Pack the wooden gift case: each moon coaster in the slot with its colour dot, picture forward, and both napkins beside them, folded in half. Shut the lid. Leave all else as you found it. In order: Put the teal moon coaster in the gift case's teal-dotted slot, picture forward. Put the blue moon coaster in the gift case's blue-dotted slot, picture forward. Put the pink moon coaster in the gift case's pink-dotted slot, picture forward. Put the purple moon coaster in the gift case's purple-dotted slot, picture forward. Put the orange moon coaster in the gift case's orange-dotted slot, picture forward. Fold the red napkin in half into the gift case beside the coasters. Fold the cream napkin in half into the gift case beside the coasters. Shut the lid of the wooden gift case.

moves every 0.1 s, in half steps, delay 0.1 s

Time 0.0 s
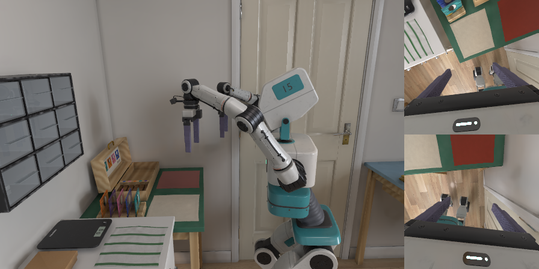C516 R528605615500600500523500597128e585566654 L485594525500600500523500597128e540555483

hold
B500500503
B500500510
B500500520
B500500530
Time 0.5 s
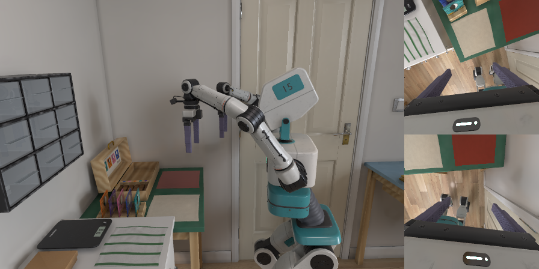C516 R527605613500600500521500598128e584566654 L486594523500600500521500598128e541555482

R499500497 L499500497 B500500539
B500500547
L501500498 B500500555
B500500563
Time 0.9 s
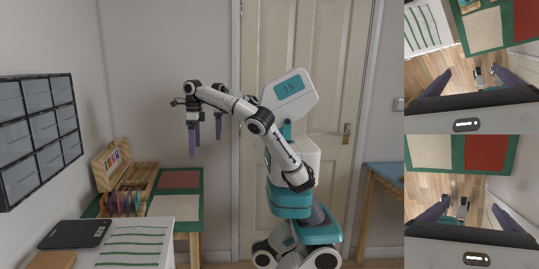C516 R518605602500600500509500600128e572566650 L489594507500600500509500600128e548555474

L501500498 B500500569
B500500573
R498500499 B500500576
B500500579
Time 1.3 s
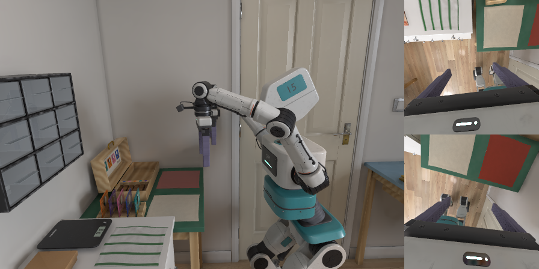C516 R508605581500600500488500599128e550566640 L499594482500600500488500599128e564555462

B500500580
B500500580
B500500579
B500500576
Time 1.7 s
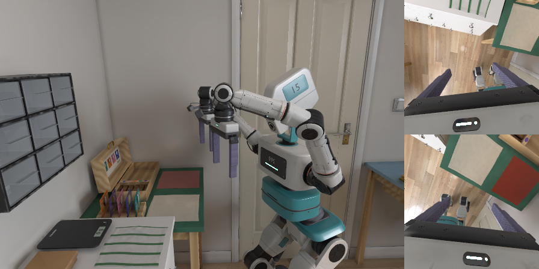C516 R502605554500600500464500593128e529566622 L517594457500600500464500593128e584555453

B500500572
B500500567
B500500561
B500500554
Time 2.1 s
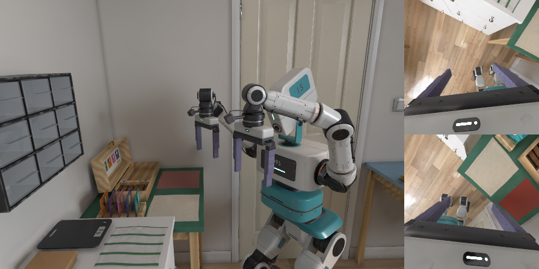C516 R502605531500600500445500583128e513566602 L538594438500600500445500583128e605555450

B500500546
R501500503 B500500537
L499500502 B500500527
B500500518
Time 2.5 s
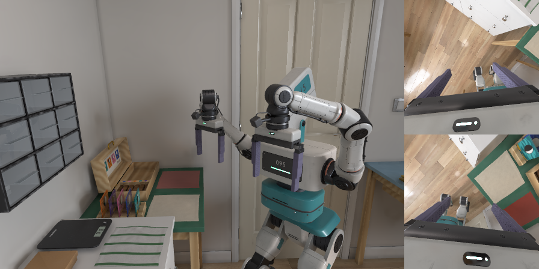C516 R504605517500600500434500575128e506566587 L552594430500600500434500576128e618555450

L497500501 B500500508
R499500502 L497500501
hold
hold
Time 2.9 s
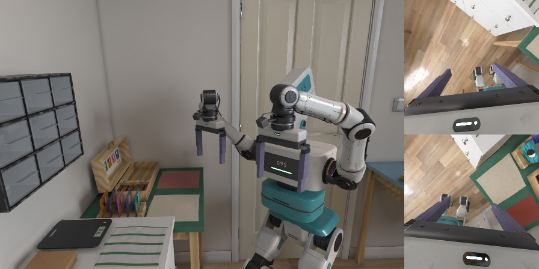C516 R505605515500600500433500574128e504566584 L554594429500600500433500574128e621555450

hold
hold
R500494500 L500494500
R500482500e500482500 L500482500e500482500
R500468500e499466502 L500468500e503464499
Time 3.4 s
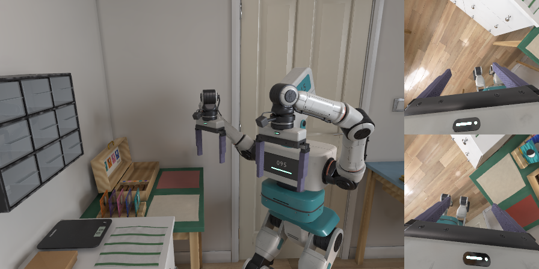C516 R505604515500600500433500574128e504566584 L554593429500600500433500574128e620555450

R500456500e500456500 L500456500e500456500
R500448500e504454497 L500448500e495458502
R500450500e504454497 L500450500e495458502
R500456500e500458500 L500456500e499458502
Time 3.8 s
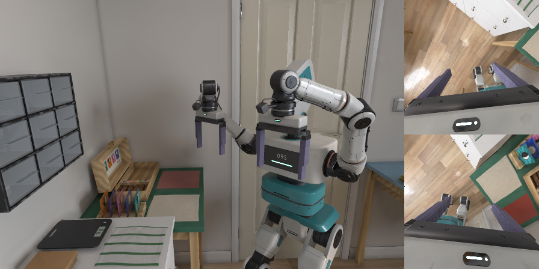C516 R505594515500600500433500574128e505557584 L554583429500600500433500574128e620546450

R500458500e500458500 L500458500e500458500
R500460500e500458500 L500460500e500458500
R500460500e500460500 L500460500e500460500
R500462500e500462500 L500462500e501460498
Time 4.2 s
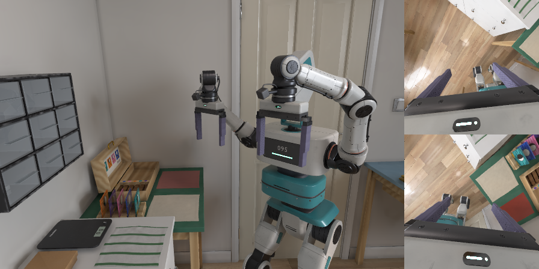C516 R505585515500600500433500574128e505547584 L554574429500600500433500574128e620537451

R500462500e500460500 L500462500e501460498
R500460500e500460500 L500460500e500460500
R500464500e497462501 L500464500e503460499
R500476500e495468504 L500476500e508462497
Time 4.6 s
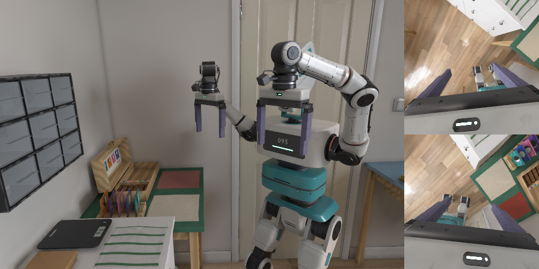C516 R505576515500600500433500574128e505539584 L554565429500600500433500574128e620528451

hold
hold
hold
hold
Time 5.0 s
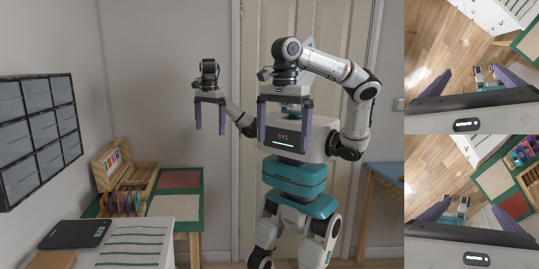C516 R505574515500600500433500574128e504535584 L554563429500600500433500574128e621524450

R497500501498502499500 L498498504502498501500
R485512503493510496500 L495496518512492506500
R471524508486518493500 L490494533523486512500e515514471
R463534510481522488500 L487490538529482515500e519522458
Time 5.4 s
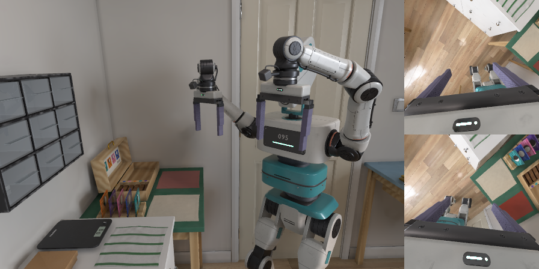C516 R502576515502600496437504577128e504536586 L554563431497600506430493571128e621524450

R460540513480522487500 L485484539532480516500e521520463
R461546516479524485500 L482478540535478515500e523516472
R464552518477526484500 L480470544538476517500e525512477
R465560520474528480500 L476460544544472520500e531510478
